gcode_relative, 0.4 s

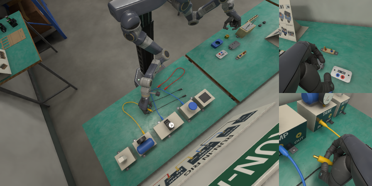R 506 -402 71, 33 13 -93, 34 -94 -1, 2, tips 18 34 106, 18 56 109, 6 45 63, -10 43 56, -22 42 51. L 408 443 229, 25 -27 -93, -73 -69 0, 14, tips 17 -26 107, 17 -67 108, 6 -43 74, -10 -40 66, -22 -39 59. Base. Camera 716 -514 1004, -37 13 -92, 57 81 -11

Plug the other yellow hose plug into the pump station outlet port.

T1 G91 G1 X44.5 Y-20.5 Z-28.2 A0.2 B0.0 C-15.0 S0.0
T2 G91 G1 X0.0 Y0.0 Z0.0 A0.0 B0.0 C0.0 S13.8
